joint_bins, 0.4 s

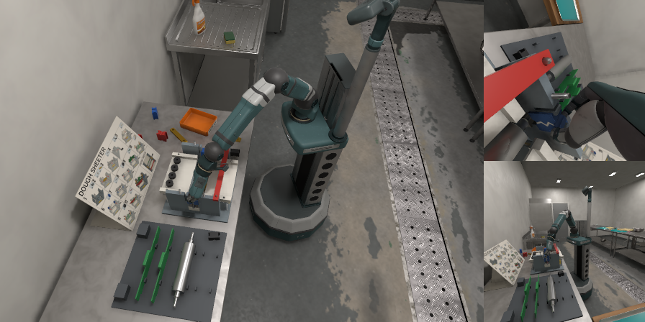R joints -31 40 83 15 -47, 661 350 155, 43 -26 -87, 38 92 -8, 10, tips 15 29 124, 15 64 125, 7 44 68. Torso joints 645. Base. Camera 614 1043 1305, -14 -58 -80, -98 21 2

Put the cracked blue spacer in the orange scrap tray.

128 116 117 151 128 0 128 128 128 128 128 128 128 128 126 128 128 128 128
